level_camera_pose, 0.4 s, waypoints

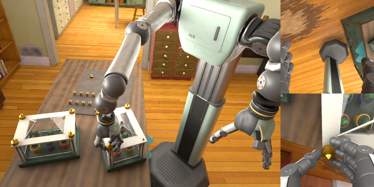R -85 680 513, 1 100 0, 89 -1 45, 20, tips 0 -18 145, 23 13 145, 0 20 147, -23 14 146. L 322 470 364, 1 100 0, -91 0 41, 126, tips 0 76 145, 23 -74 147, 0 -74 147, -23 -74 147. Base. Camera 847, 4 61 79, 100 -6 0
R479670378501600500589499545020t500500500i500500500m500500500r500500500 L580617341501600500409500541126t500500500i500500500m500500500r500500500 B500500500

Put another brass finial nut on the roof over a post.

R479670379502600499592498462005t500505498i500501500m500493498
